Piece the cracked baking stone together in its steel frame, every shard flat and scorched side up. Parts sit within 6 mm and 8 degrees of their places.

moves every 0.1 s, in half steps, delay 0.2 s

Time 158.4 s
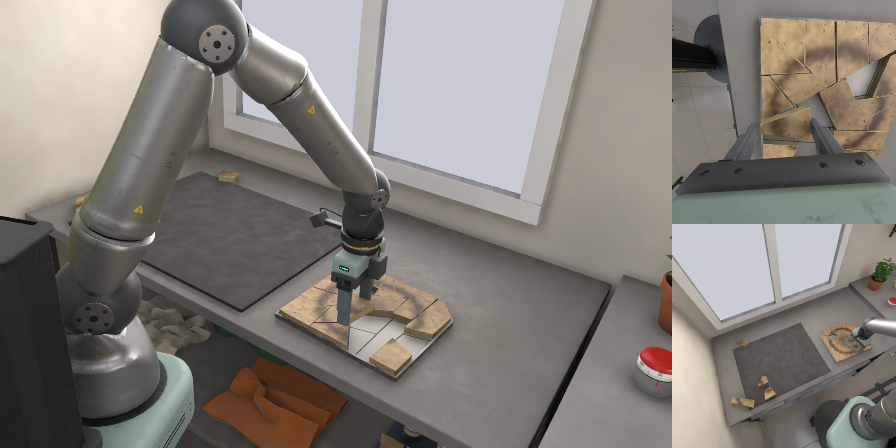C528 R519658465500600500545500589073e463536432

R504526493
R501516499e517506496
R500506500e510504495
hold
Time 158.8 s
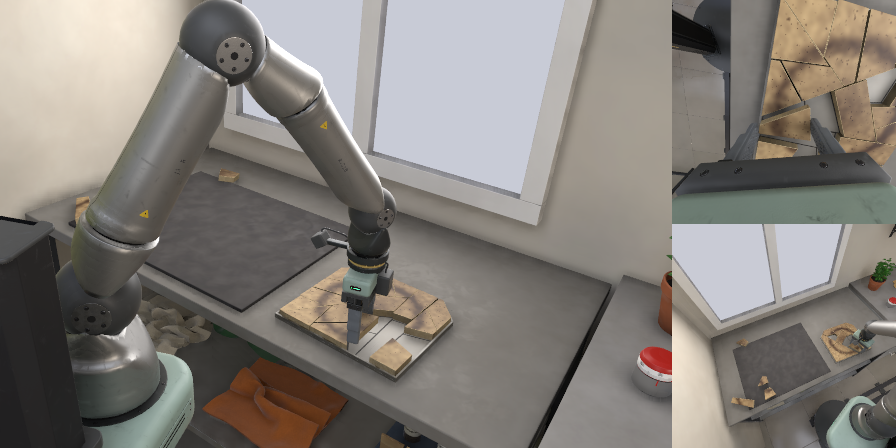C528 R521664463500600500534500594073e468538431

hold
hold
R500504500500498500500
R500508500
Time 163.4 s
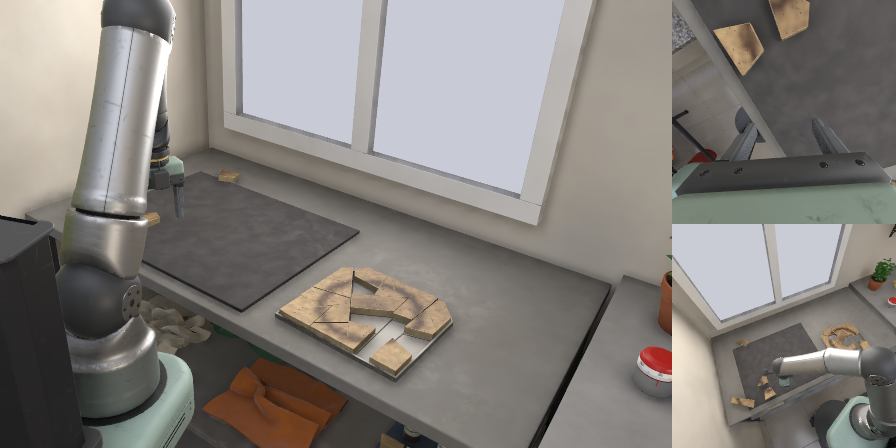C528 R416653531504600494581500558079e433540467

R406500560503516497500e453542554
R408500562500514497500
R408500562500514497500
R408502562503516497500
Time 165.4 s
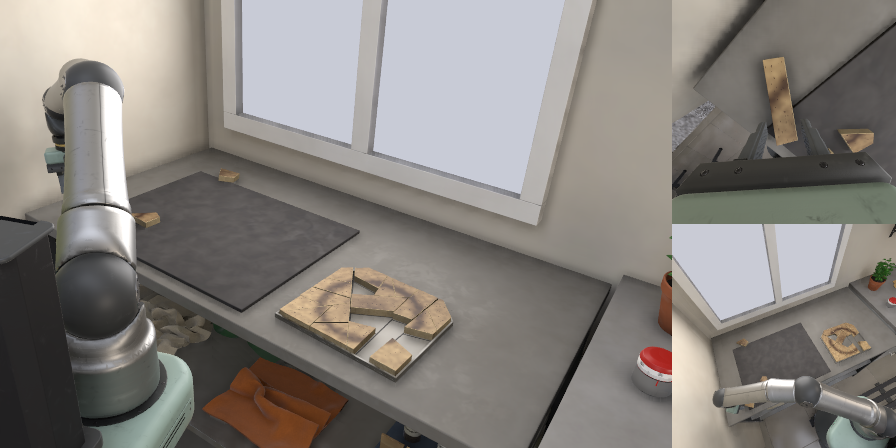C528 R361663567508599493594495533048e402575499

R500522500
R500512500
R500506500
hold
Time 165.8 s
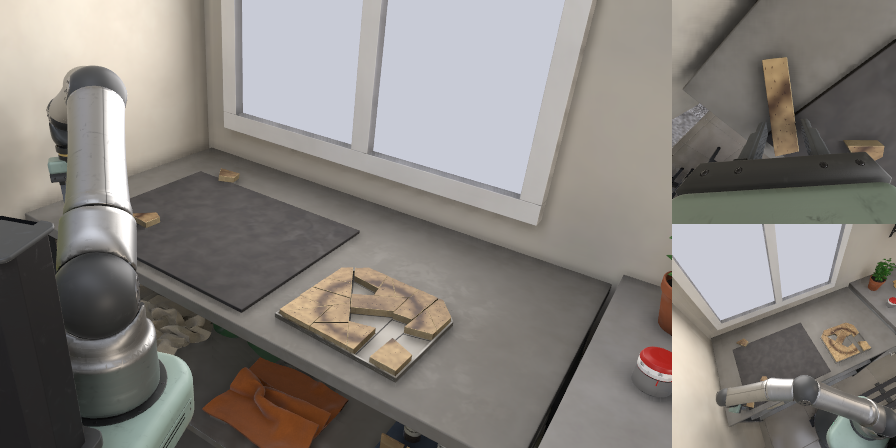C528 R361668568507600493593496536048e402577500

hold
hold
R500500500500500500460
R500500500500500500460
R500500500500500500465
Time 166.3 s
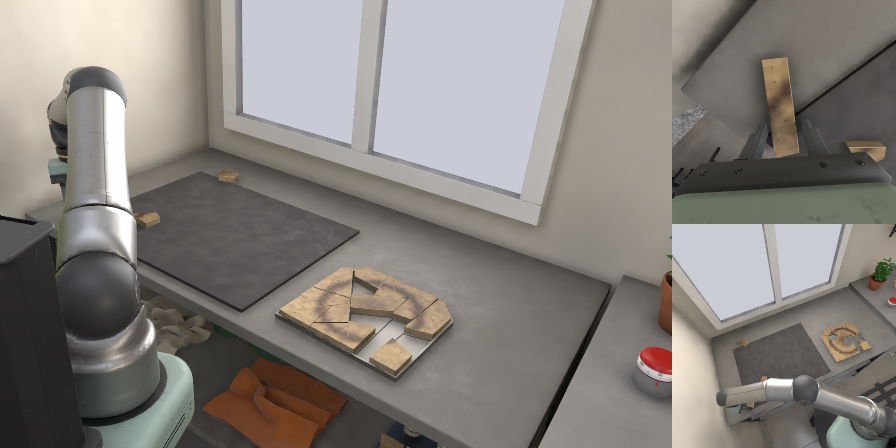C528 R361669568507600493593496536048e402577500

hold
R500490500
R500476500
R511458494500508500500
R530446482500522500500
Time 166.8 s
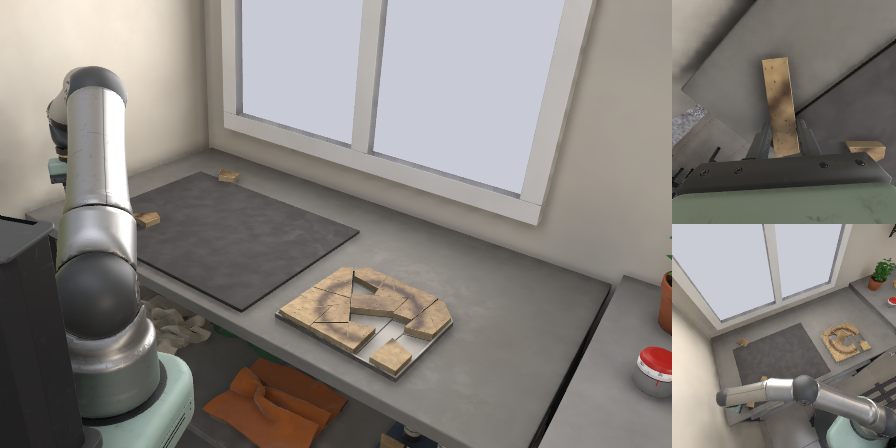C528 R361668567507600493593496536035e402577500

R557452468500536500500
R576468459500550500500
R584484453501558501500
R590492450501562501500
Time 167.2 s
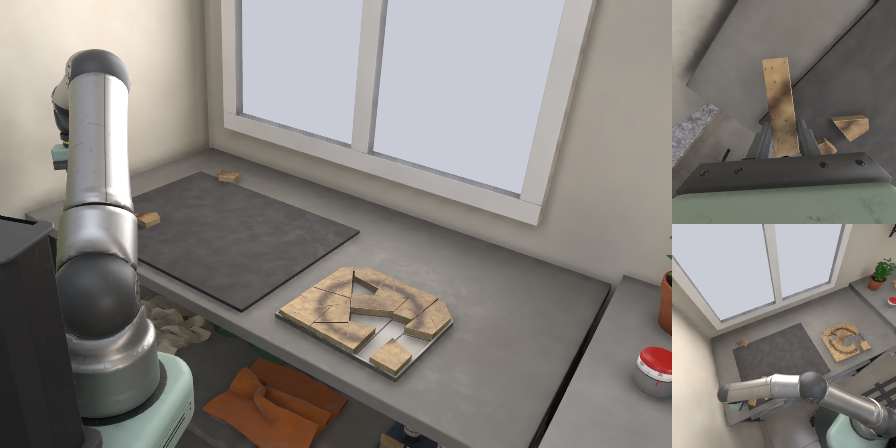C528 R368658564506600492598496521035e407567495

R590496450500562500500
R589498451500560500500e541454456
R587498450500560500500e539456455
R587498450500560500500
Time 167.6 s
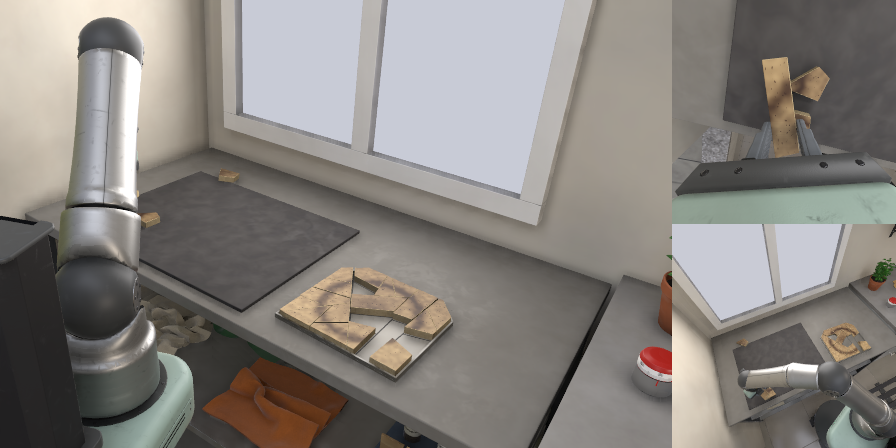C528 R387656553501600492597497475035e417554485

R589500451501560499500
R589500451501560499500
R590498450501560499500
R589498451501560499500
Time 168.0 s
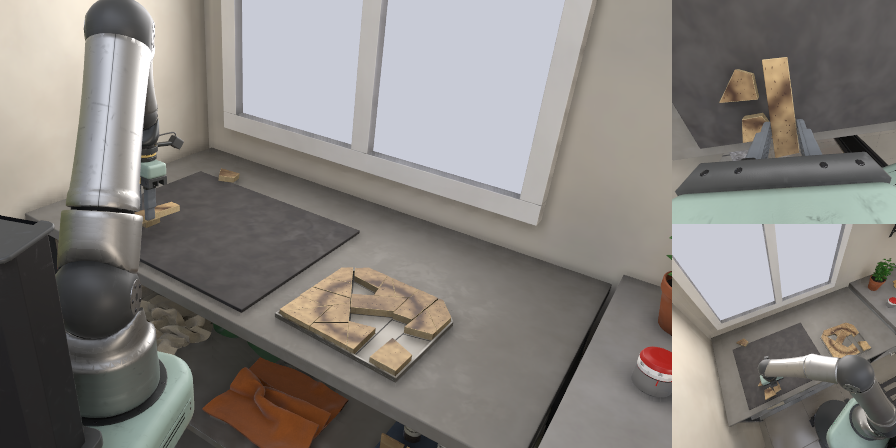C528 R406656542498600493575497434035e424545475

R587498450500560500500
R589498451500560500500
R589498451500560497500
R587500450500560497500
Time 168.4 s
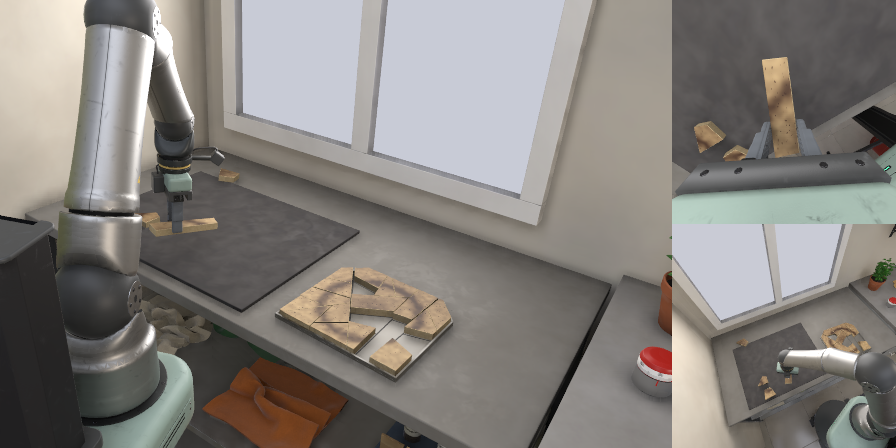C528 R426656531495600496537498407035e429538465

R587500450500560497500
R590498450500560497500
R589500451500560497500
R587500450500560497500
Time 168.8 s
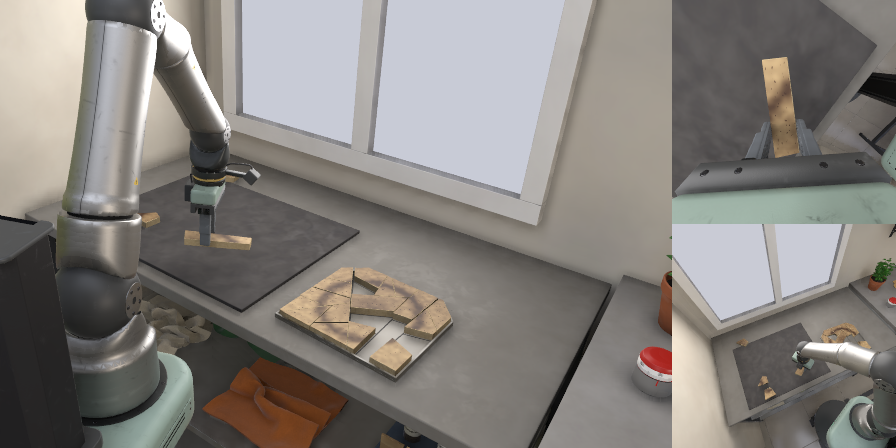C528 R443656521495600498497498400035e432535457

R589500451499560499500
R590498450499560499500
R590498450500560497500
R587498450500560497500
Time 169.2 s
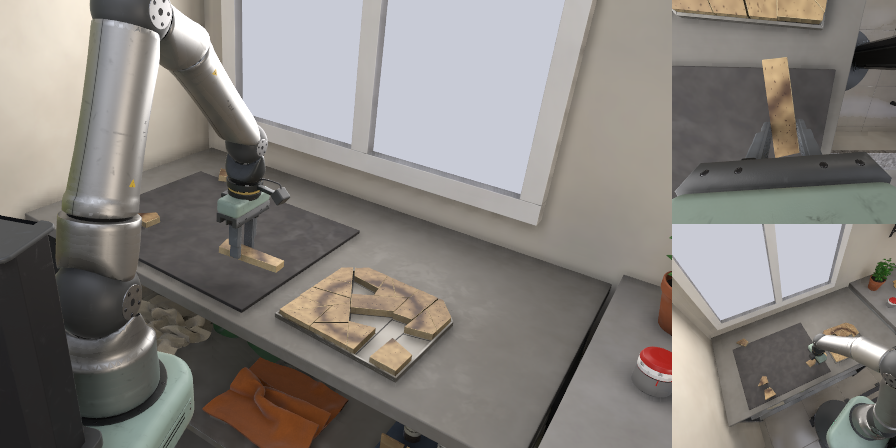C528 R465656509496600500448498415035e436534453

R587500450499560499500
R589500451499562499500
R589500451499560499500
R589500451499560499500
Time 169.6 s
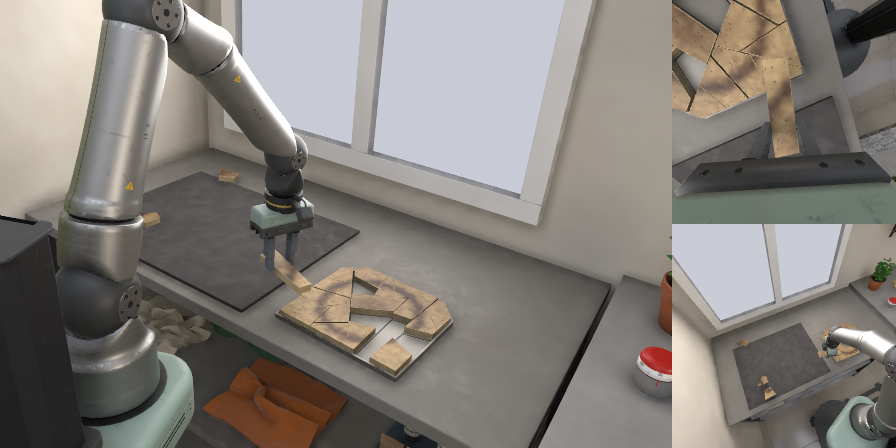C528 R484656498497600502415498448035e441534451

R589500451497560497500
R587498450497560497500e534514510
R587500450499560499500
R590502450499560499500
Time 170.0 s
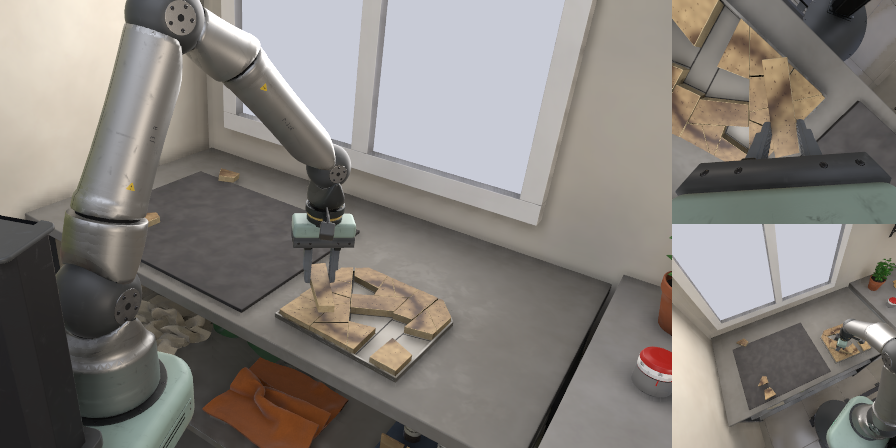C528 R504656487499600501400499492035e447536454

R584506453499558499500
R579510456499554499500
R565518462499544499500
R549526474499532499500
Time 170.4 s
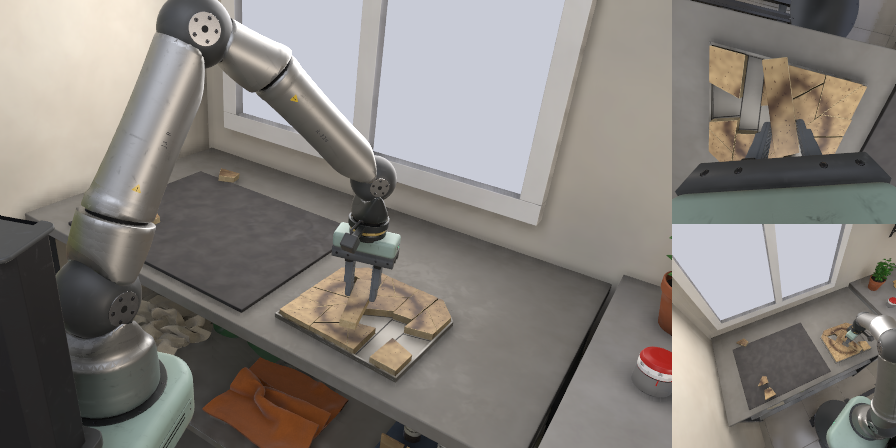C528 R523657476500600501407499537035e456540457

R529530483499520499500
R512526492500508500500
R501516499
R499506501500500500500
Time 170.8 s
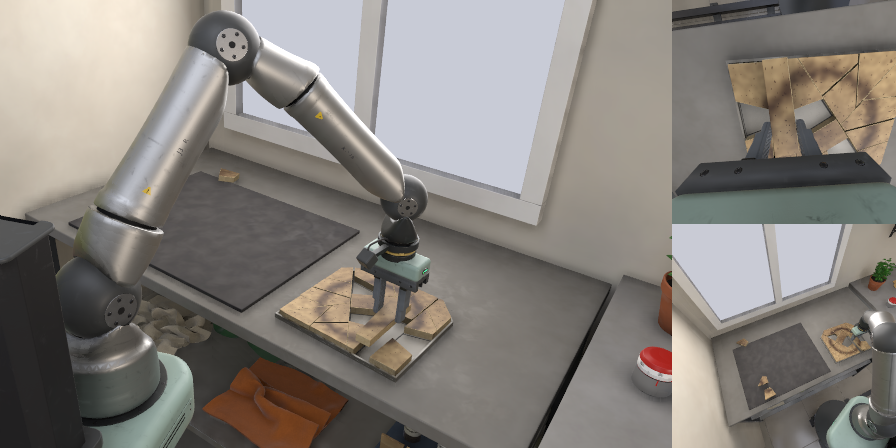C528 R534662469500600500420500560035e464546462

hold
hold
hold
R499500499
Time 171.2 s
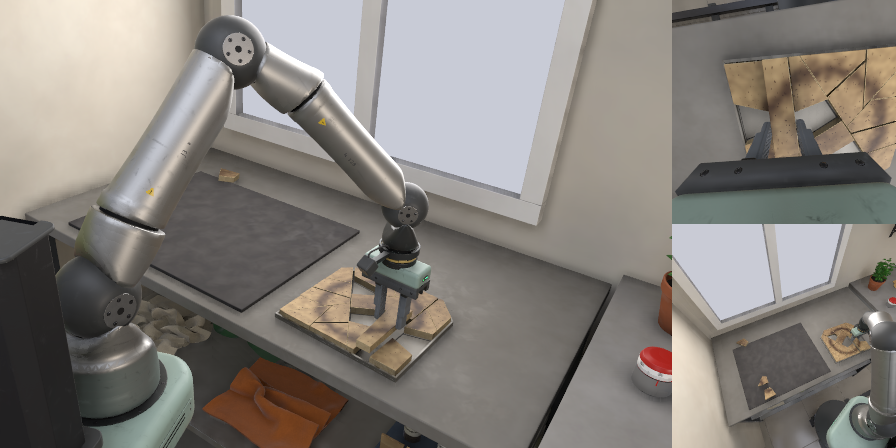C528 R535665470500600500420500560035e466548463

R499502499
R500504500500502500500
R500508500
R500510500
R501510499
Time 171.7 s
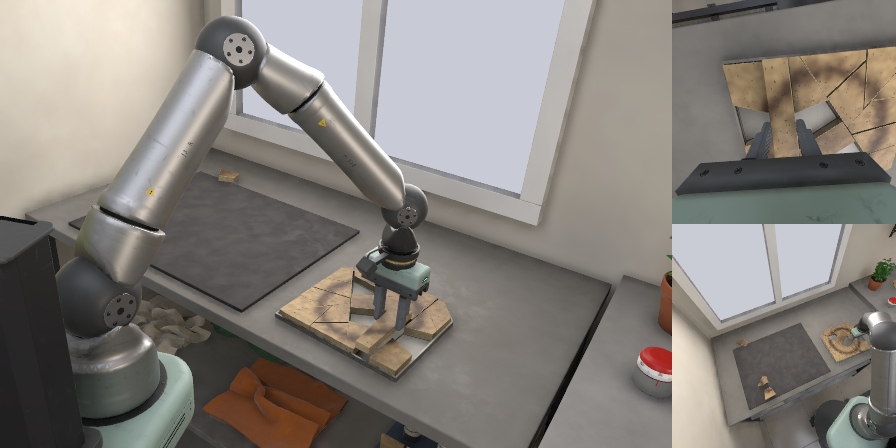C528 R534665469500600500421500561035e466548463

R501510499
R500510500
R499510501
R500508500
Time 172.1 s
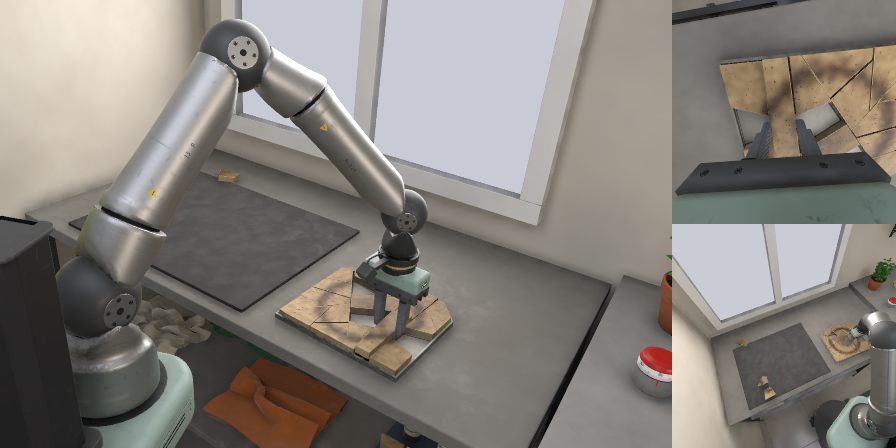C528 R535668469500600500421500561035e467549463

R500506500
hold
R500500500
hold
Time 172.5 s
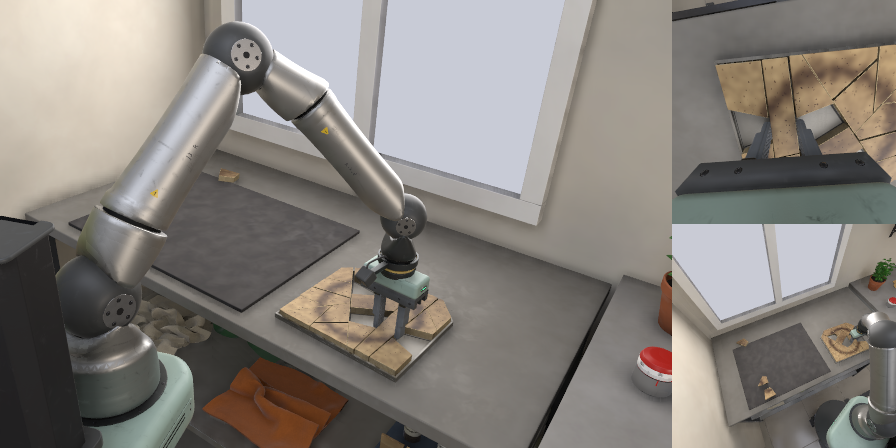C528 R534670469500600500421500561035e468550464

hold
R500500500500502500528
hold
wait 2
R500492500
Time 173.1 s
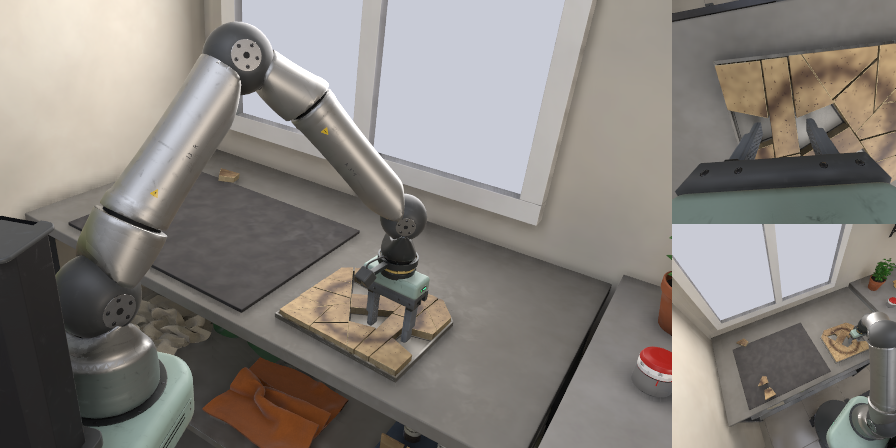C528 R535670469500600500421500562063e468550464

R500476500
R492456506500496500500
R478438515500492500500
R456438530500486500500
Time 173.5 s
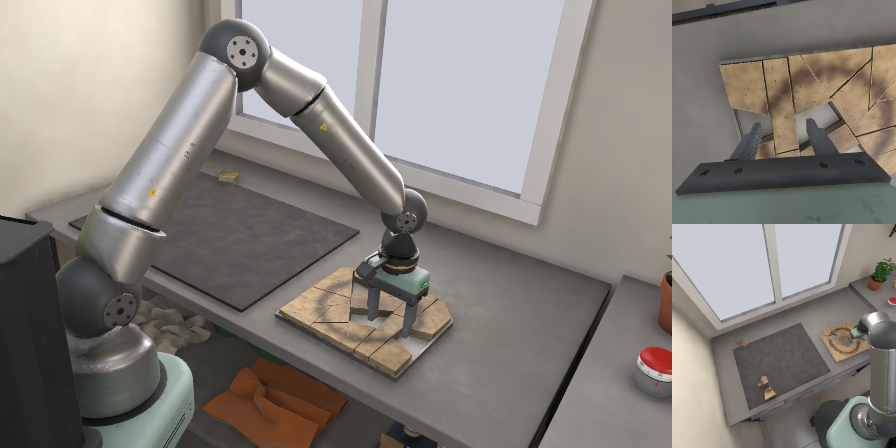C528 R534666469500600500421500562063e467549464

R433452547500478500500
R417470557499472501500
R412484563499470501500
R411494564500470500500
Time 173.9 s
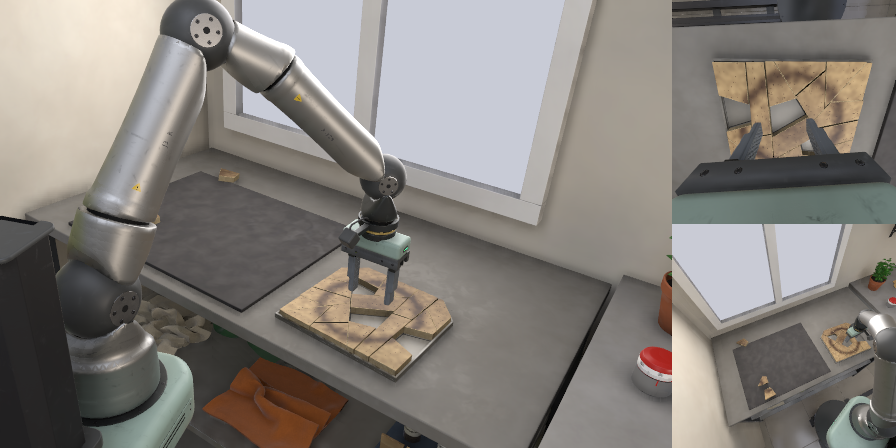C528 R523654477500600500414500550063e455541459

R409500563500472500500
R409500563500472500500
R409500563499470501500
R409500563500470500500e473492494
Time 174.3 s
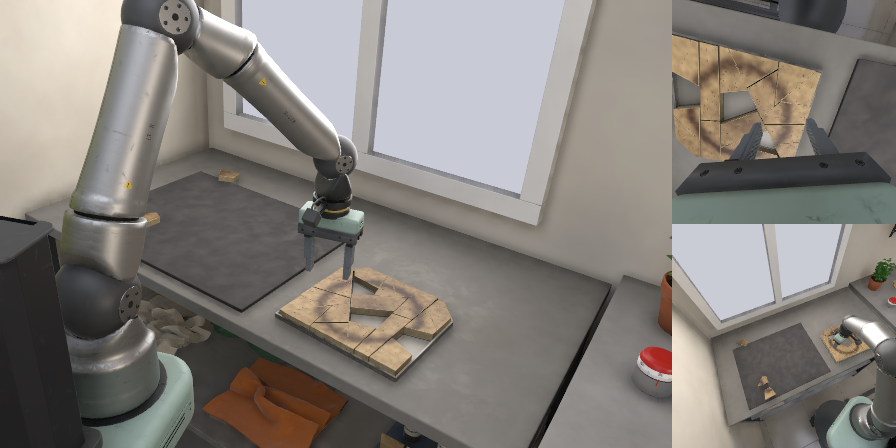C528 R503653491500600500405500530063e444537457

R411500564501470501500
R410500562501470501500
R409500563500470500500
R409500563500470500500
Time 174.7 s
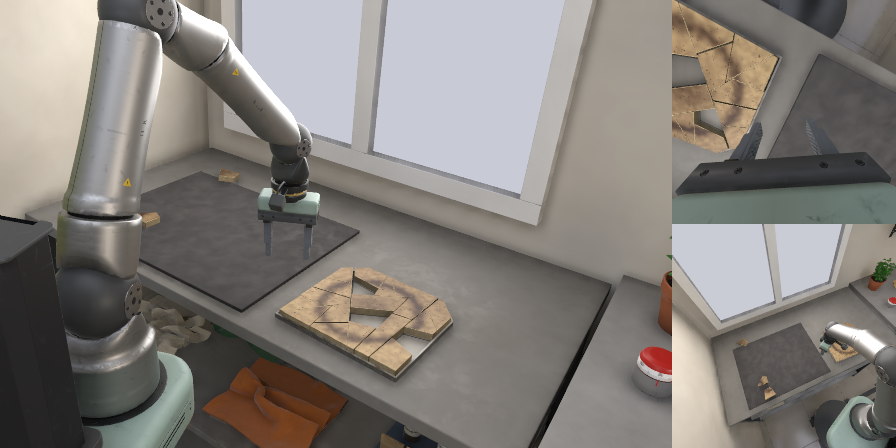C528 R483653505500600500400500507063e437535456

R411500564499470501500
R411500564499470501500
R409500563501470501500
R409500563501470501500
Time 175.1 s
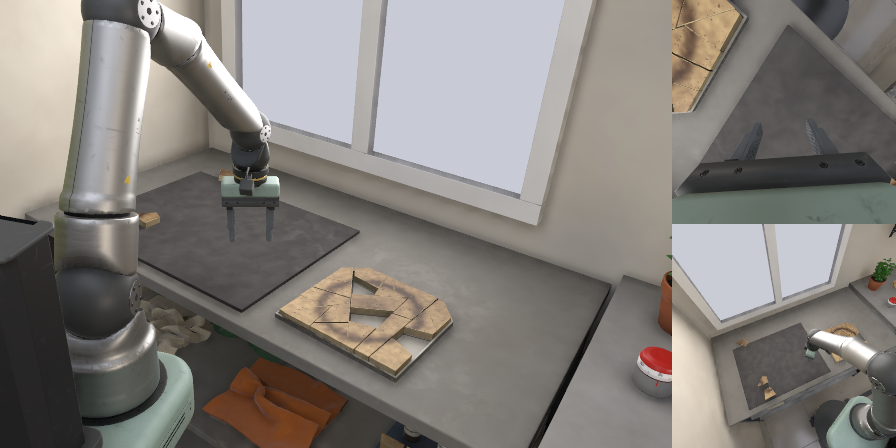C528 R463653520500600499401500484063e430535459

R409500563500470500500
R411500564500470500500
R409500563501470501500
R409500563501472501500
